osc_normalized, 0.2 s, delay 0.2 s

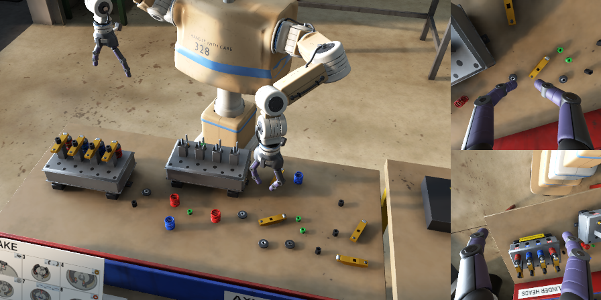R 324 -306 299, 0 0 -100, 0 100 0, 126, tips 0 -74 146, 0 74 147. L 438 356 148, -1 -1 -100, 11 99 -1, 29, tips 0 23 146, 0 -23 146. Base. Camera 1304 674 1142, -65 -34 -68, -47 88 1

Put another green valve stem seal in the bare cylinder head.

[0.000, 0.000, 0.000, 0.000, 0.000, 0.000, -1.00, 0.000, 0.000, 0.000, 0.000, 0.000, 0.000, 0.011, 0.248, -0.121, 0.000, 0.000, -0.009, 0.54, 0.000, 0.000, 0.000, 0.000, 0.000, 0.000, 0.000, 0.000, 0.000]
